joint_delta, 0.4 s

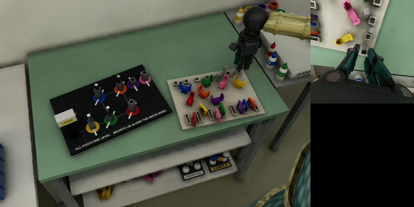R joints 120 63 65 107 102 88 -29, 692 -388 883, 0 -1 -100, 94 -35 0, 24. Torso joints 461. Camera 82 354 1849, 51 -27 -81, -49 -87 -1

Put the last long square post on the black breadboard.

R499501499502499498501484
